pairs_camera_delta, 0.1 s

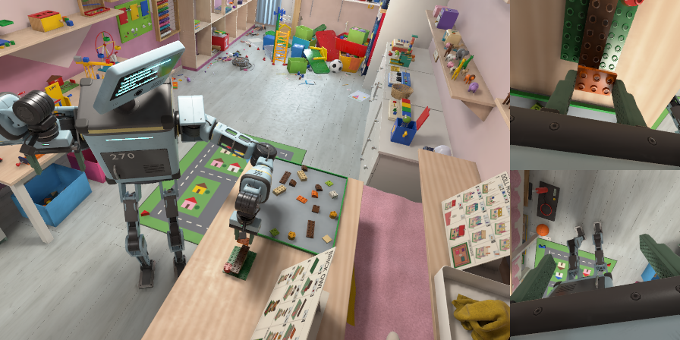R -589 -5 944, -8 76 65, -97 8 -21, 110. L -43 269 1221, -8 74 66, -94 -27 20, 47. Base. Camera 1081, 8 -76 -65

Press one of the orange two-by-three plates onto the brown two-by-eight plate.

R: position x=+0 y=+0 z=+0 | L: position x=-11 y=+29 z=-19 rotation rx=-0.7 ry=+0.4 rz=+0.3 grip=-10 | base forward=+0 left=+0 turn_left=+0.0
